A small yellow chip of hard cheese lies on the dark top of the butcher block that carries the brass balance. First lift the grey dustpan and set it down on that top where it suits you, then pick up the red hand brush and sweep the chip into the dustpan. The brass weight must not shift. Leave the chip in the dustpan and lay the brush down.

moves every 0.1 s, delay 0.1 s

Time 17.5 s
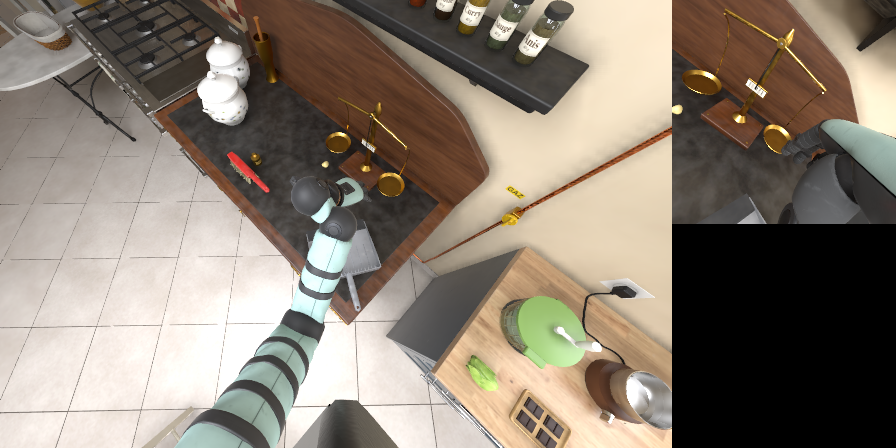C568 R505647325500600500572500570096t515488623i526605624m505606625r484606622l460602603e480635242

hold
R501504496500500502500t500503501i500497501m500496500r500496500l501497501
R504510491501501504500t500507501i499493501m500493500r501493500l501495503
R507517483503503507500t500510501i499490501m500490500r501490500l502493503
R511523475505504511500t500511500i499490500m500489500r501490500l501494503
R513526469506506512500t500510500i499490500m500489500r501490500l501495502
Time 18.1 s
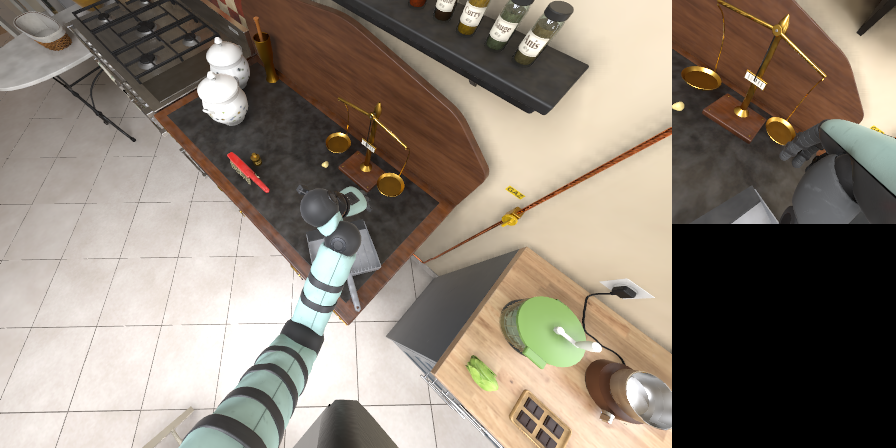C568 R507654318489599504574505567081t515498624i525595626m505596625r485596622l462595607e479640231

R515525466508507510500t500504500i499495500m500494500r500495500l501495502
R513520469508507507500t500514500i500494500m500496500r501494500l501493502
R508513478505505504500t500503500i500500499r500499500l501494502
R505505489504504502500t500503500i500497500m500496500r500496500l501496501
R504504491503503501500t500509500i500494500m500495500
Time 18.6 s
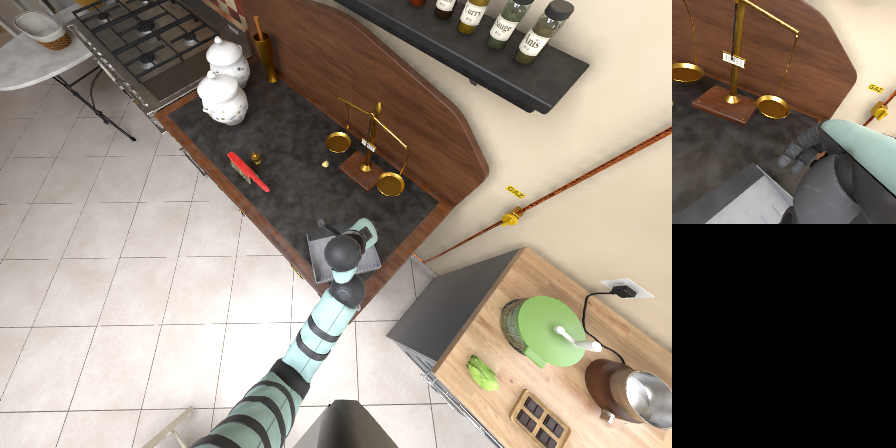C568 R512664308478596517579508560064t515509624i524588625m505588625r486588622l464586610e472646215

R503505490502502501500t500499500i500499500m500499500r500499500
R501505492502502502500t500498500i500500499m500499500r500499500
R501505493502502502500i500502500m500501500e489502487
R503505491502503501500e486502484
R503506489502503501500
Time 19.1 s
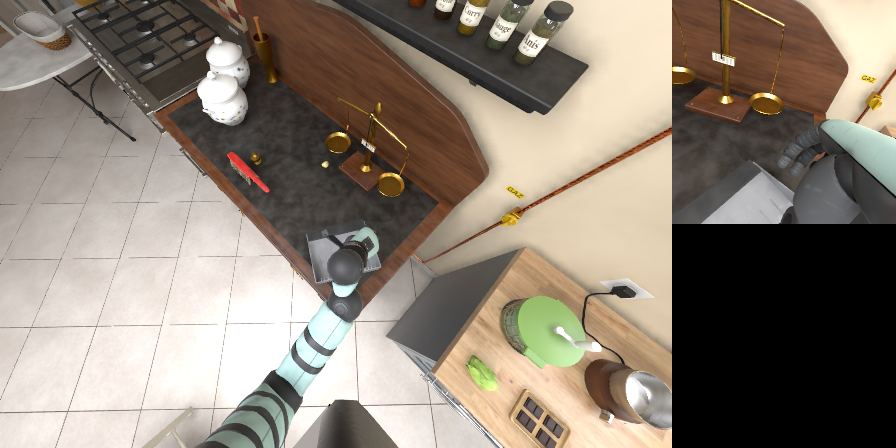C568 R513666302476595522582508557062t515509625i524586625m505586625r486586622l464586610e468646208

R503506489502503501500
R503513483504505502500
R501524472508509504500
R499530465510513504500
R498531465510514502500
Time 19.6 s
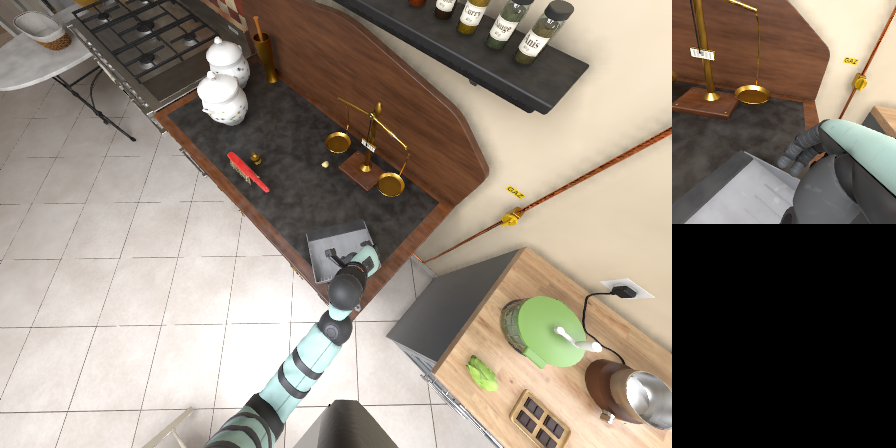C568 R514676290475590536589506545062t515508625i524586625m505586625r486586622l464586610e455646192

R499530466508514500500
R501527467507513499500
R501521473505510498500
R501514480503507498500
R501507489502504498500
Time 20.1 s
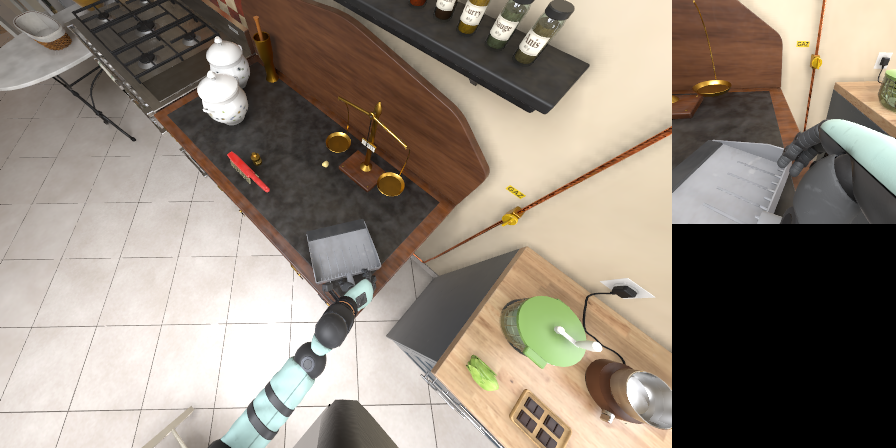C568 R514689278484585550596501528062t515508625i524586625m505586625r486586622l464586610e443642180

hold
hold
R500502500
R498511499t500503500i500496500m500496500r500496500l501497500
R497520500t500505500i500495500m500495500r500495500l501496500
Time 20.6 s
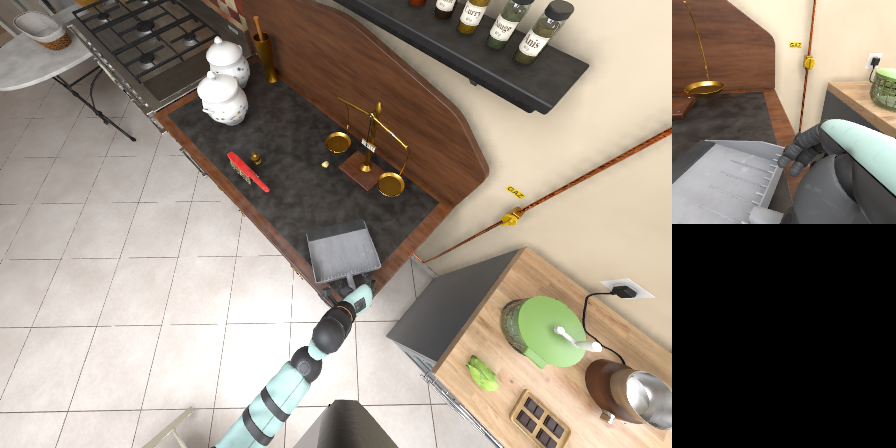C568 R514690273487585552597500525062t515508625i524586625m505586625r486586622l464586610e440640176

R497525500499501500500m500495500r500495500l501496500
R498526500t500504500i500495500m500495500r500495500l501496500
R498523500500500500500t500504500i500495500m500495500r500495500l501496500
R499518500t500504500i500495500m500495500r500495500
R500515500t500504500i500495500m500495500r500495500l501497500
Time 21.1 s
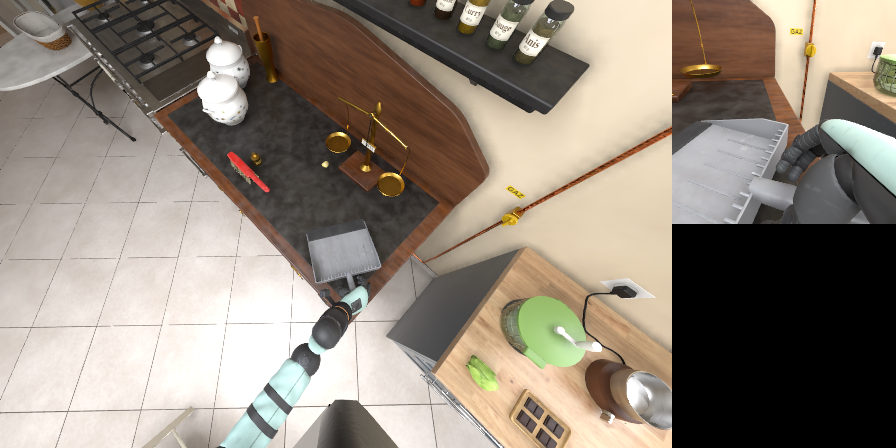C568 R513704273487585551597500525046t515516625i523577625m505577625r487577622l465578610e443641176

R500513500t500504500i500495500m500495500r500495500l501497500
R500508500t500504500i500495500m500495500r500495500l501496500
Rt500505500i500495500m500495500r500495500l501497500
Rt500505500i500495500m500495500r500495500l501496500
Rt500505500i499495500m500495500r500495500l501496500
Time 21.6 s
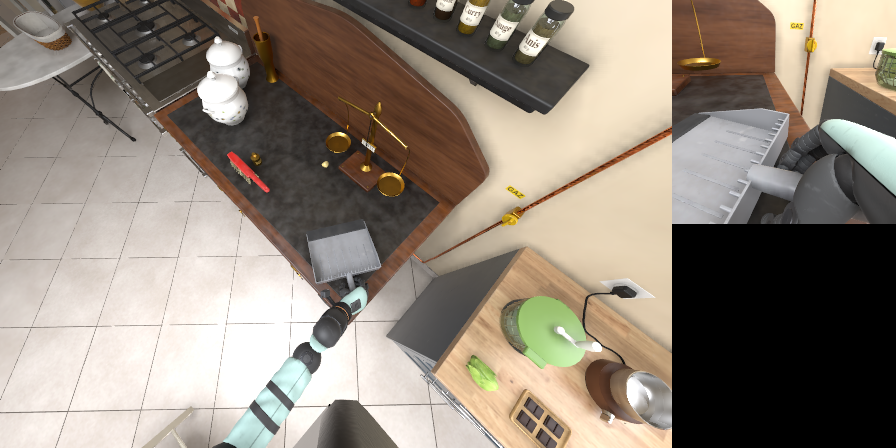C568 R513708274487585551597500525033t515521625i523570625m505570625r487570622l466573610e443641177

Rt500505500i499495500m500495500r500495500l501496500
Rt500505500i499495500m500495500r500495500l501496500
Rt500505500i499494500m500495500r500495500l501495500
Rt500505500i499494500m500495500r500495500l501495500
Rt500505500i499494500m500495500r500495500l501494500
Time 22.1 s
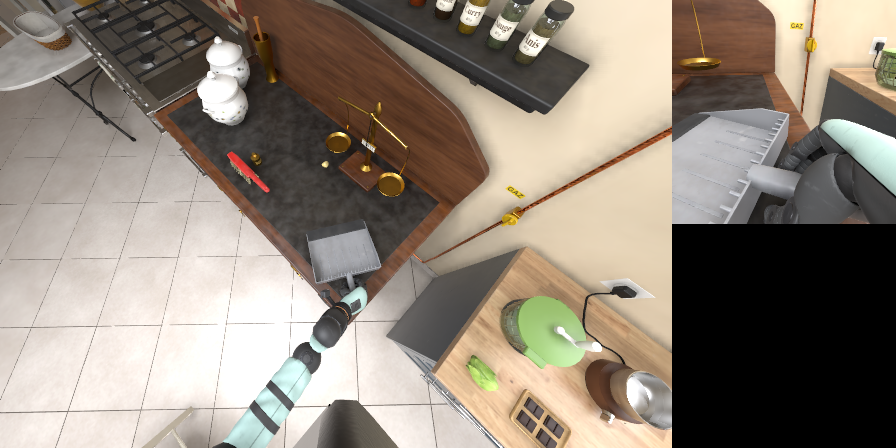C568 R513708273487585551597500525018t515529625i522562626m505562625r488562622l468567610e443641177

Rt500505500i500499500m500495500r500494500l501494500
Rt500506500m500495500r500494500l501494500
Rt500500499m500495500r501494500l501494500
Rm500494499r500495500l501494500
Rt500508498i499494498m500499499l501494500
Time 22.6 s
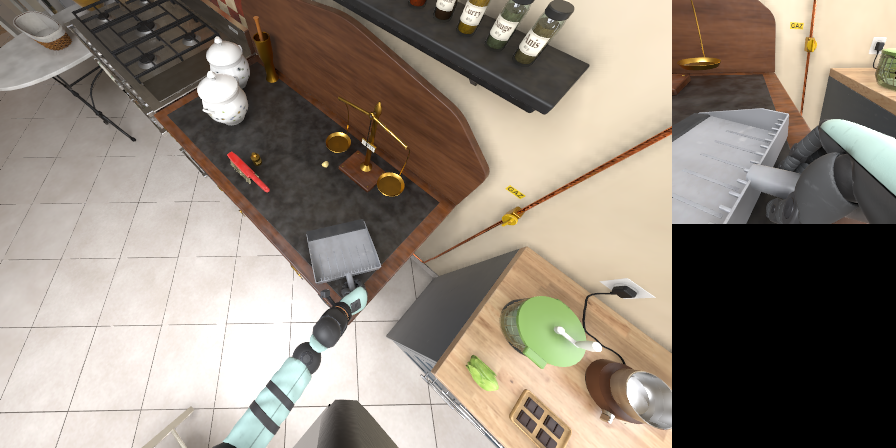C568 R513708273487585551597500525009t515533625i522561626m505554626r489553622l470557610e443641177

Rt502519494i499489496m500498498
R501499500t502521493i499488496m500498498
R504491504t502516495
R508481508t502514495i499489496l500499499
R509472510t502517493i499486495m500498499
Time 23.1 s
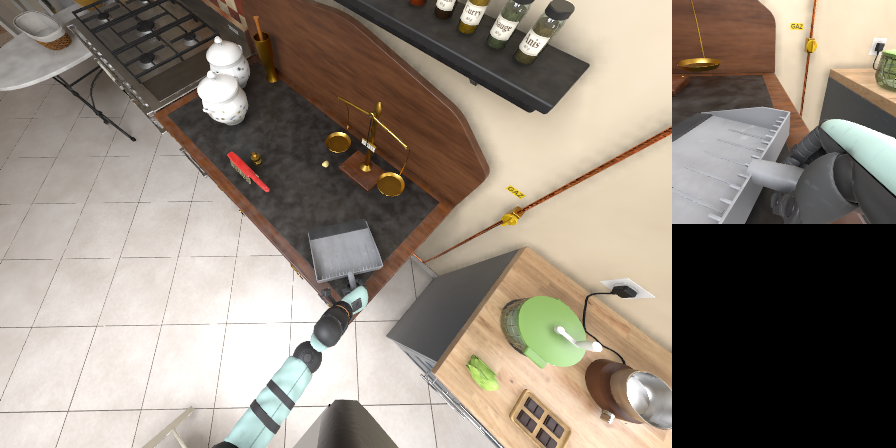C568 R514706277487585550597500525000t515542622i521558625m505551623r489551622l471552610e444642179

R508468508t503520491i499484494m500497499
R505471505t503523489i499482493m500496498l500499500
R503479503t504526486i498481491m500495497
R501489501t504528484i498479490m500495497
hold
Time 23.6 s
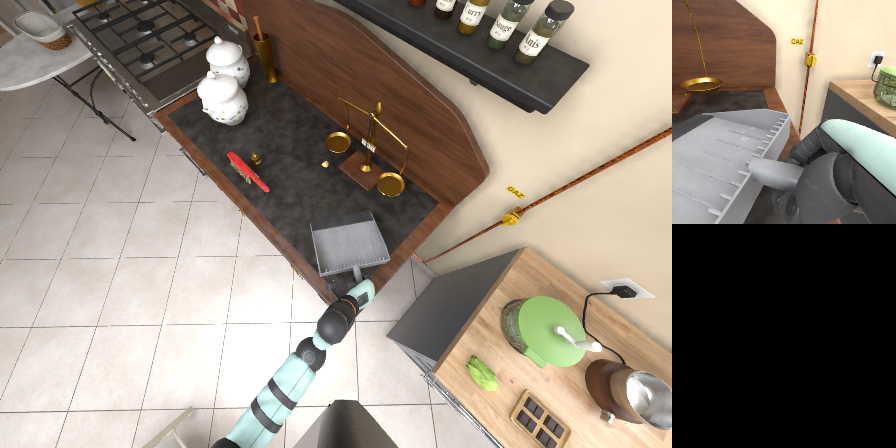C568 R517691277487585550597500525000t516544621i521556624m505549623r489551622l471551609e445642179

Rt504527485i498479490l500499500
Rt504526486
R500499502502500500500
R500501510502498500500
R500503520502495499500
R500506532502491498500
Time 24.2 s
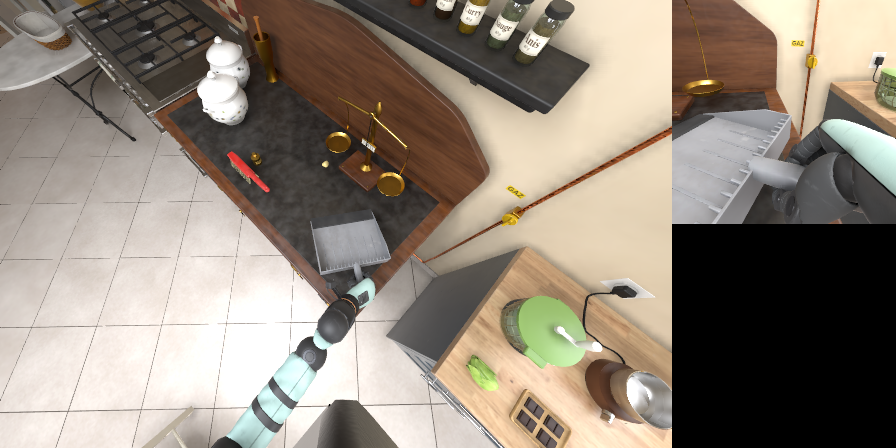C568 R517693282486585551596500528000t516544621i521556624m505549623r489551622l471551609e447644183

R500508541502489497500
R501509548503488496500
R501510550503488497500
R500511549503490498500
R500511545503492498500
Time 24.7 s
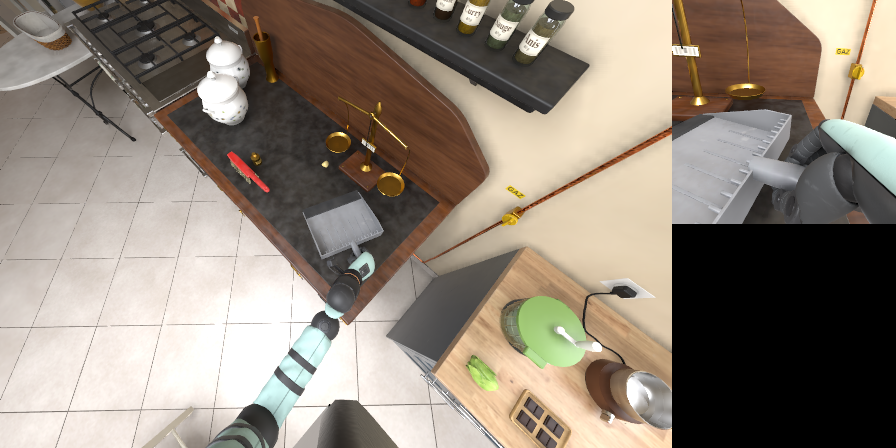C568 R517697302481585550589494545000t516544621i521556624m505549623r489551622l471551609e458646194

R500514531502495499500
R500517517
R500518506t503525487
R500515501501500500500
R500508500
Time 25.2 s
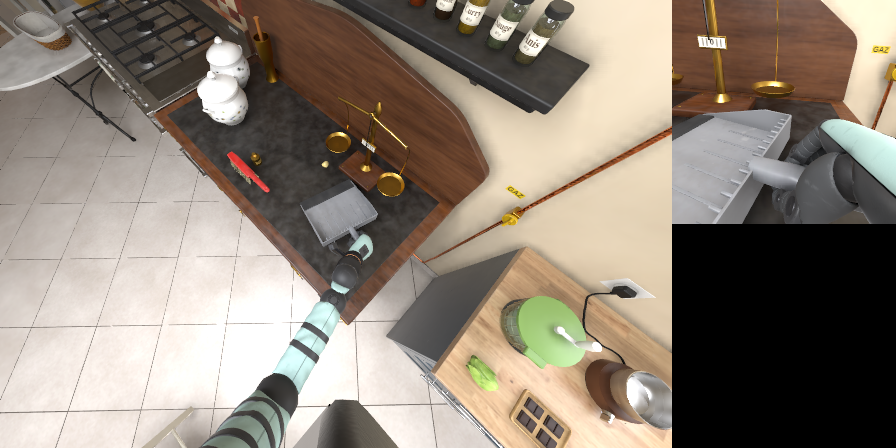C568 R517706317479584550585491552000t516544621i521556624m505549622r489551622l471551609e466646206

hold
hold
Rl499499499
R500500500500500500500t502519491i499484494m500496498
Rt501507497i500494498m500499499l499500500
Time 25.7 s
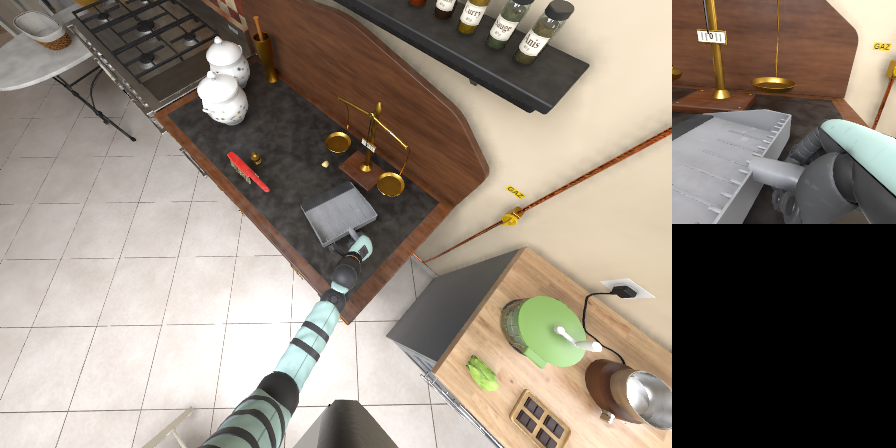C568 R517708317479584549585490552000t515544621i521556624m505549622r489551622l471550608e466646206

R500499500t500499500i500499500m500501500
Ri500500499r500501500l500501501
Ri500500499m500501500r500502500l500502500
Rt500501499i500500499m500502500
Rt500499499i500502500m500503500r500504500l499504500
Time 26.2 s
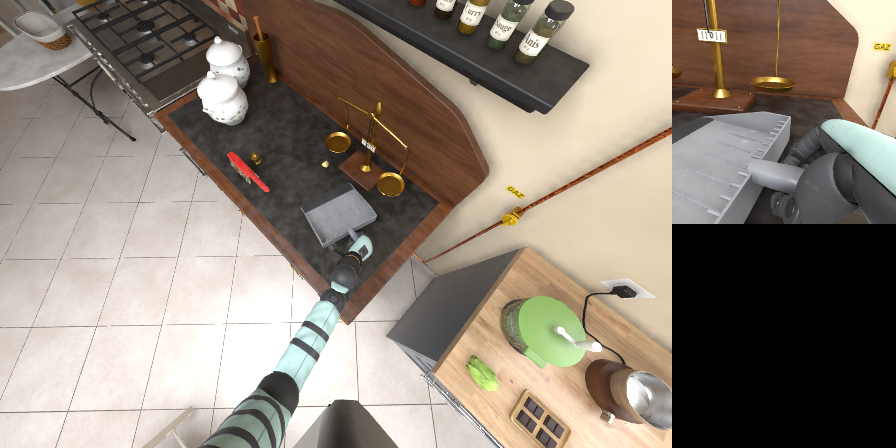C568 R517708317479584549585490552000t515541622i522559624m505551623r489552622l471552609e466646206

Rt500493500i501507500m500510501r499508500l499505500
Rt500485502i501512501m500515502r499510500l497514500
Rt501479502i502516500m500516502r499513500l497513501
Rt501481501i501515500m500515501r499515500l497516501
Rt500487501i501511500m500513501r499511500l497512501
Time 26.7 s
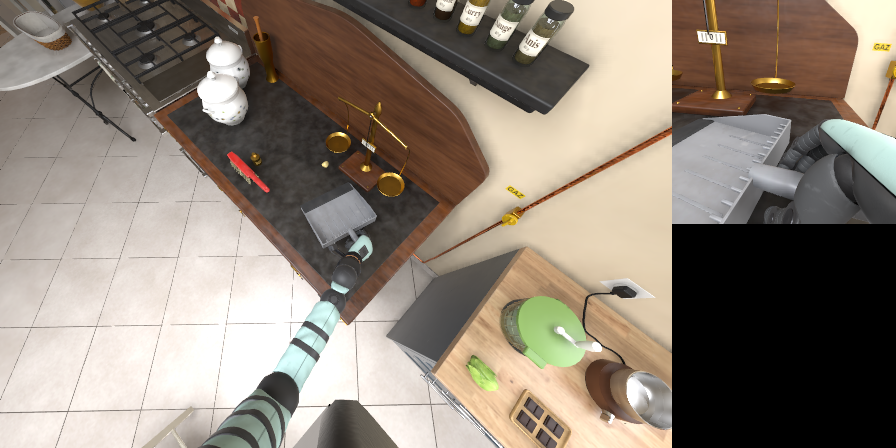C568 R517707317479584550585490552033t515523624i523574625m505568624r488565622l468566610e466646206

Rt499491501i501508501m500513501r499515500l497513500
Rt499492501i501507501m500511501r499513500l498511500
Rt500495500i500504500m500507500
Ri500501500l499505499
hold
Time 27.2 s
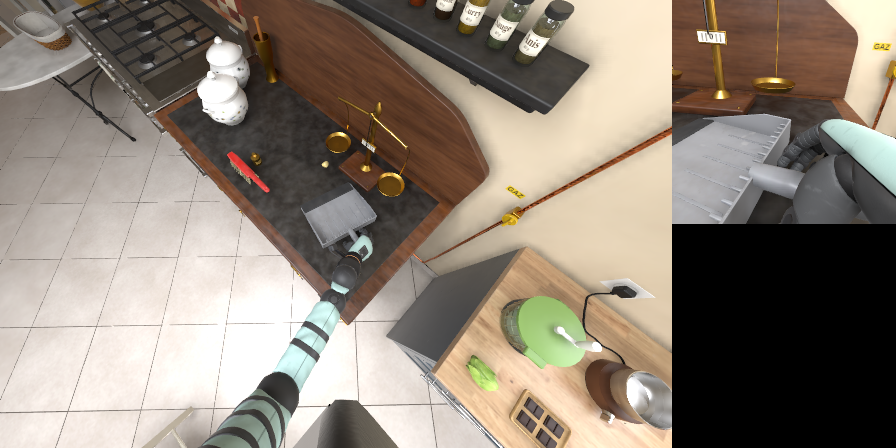C568 R517708317479584550585490552061t515509625i524586626m505585625r486585622l464584610e466646206

Rr500501500
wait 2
R500499500
hold
R500499500
R500498500
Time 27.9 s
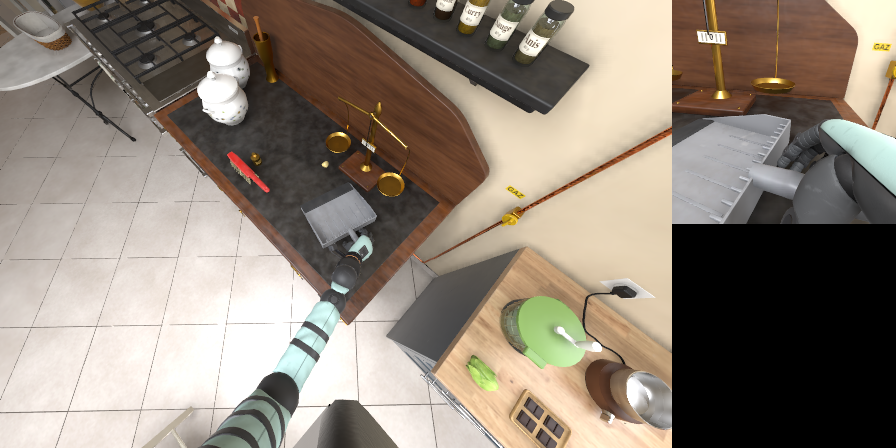C568 R517707317479584550585490552062t515508624i524586626m505585625r486586622l464586609e466646206

R500498500
R500498500
R500498500
R500498500
R499497500
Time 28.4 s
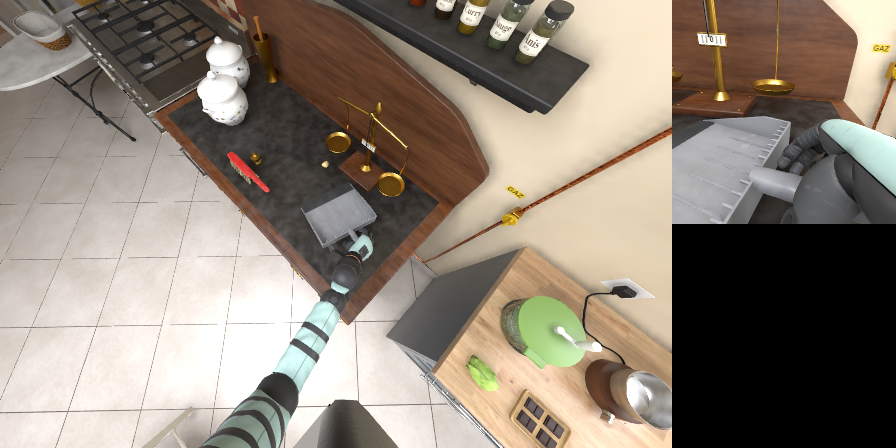C568 R517706317479584550585490552062t515508624i524586626m505585625r486586622l464586609e466646205

R499491499
R499486499
R499484499
R498483500499499501500
R498481505497498504500
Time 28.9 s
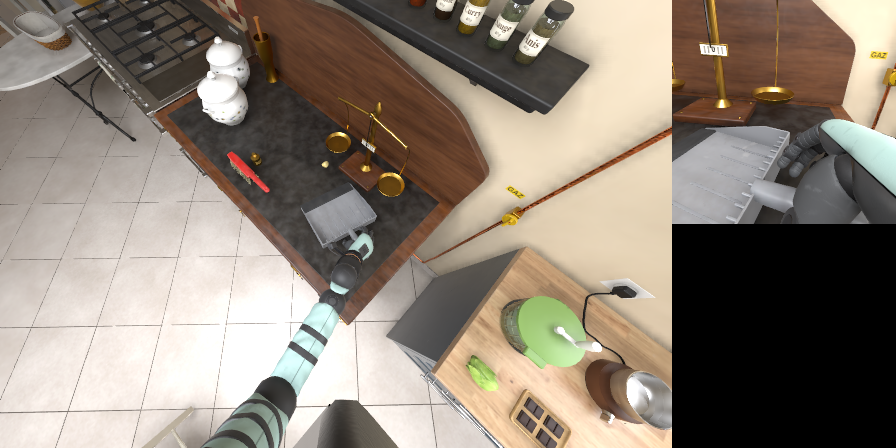C568 R516700316479584550585491552062t515508624i524586626m505585625r486586622l464586609e465646204

R499477510495496506500
R500475515493494509500
R499476517491493512500
R500475519490493512500
R500476517490493512500
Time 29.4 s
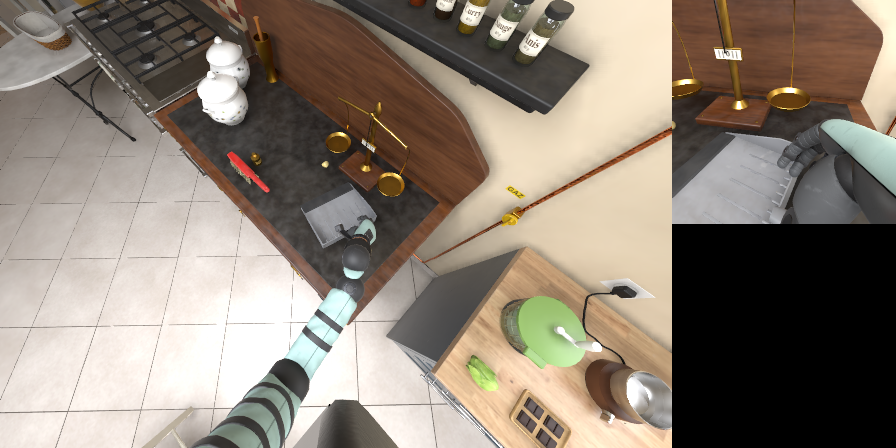C568 R515687323461585537580511560062t515508624i524585626m505585625r486586622l464586609e472645213

R500478516491493512500
R500481514492494510500
R500486511493495508500
R499492506495497505500
R500496503498498503500
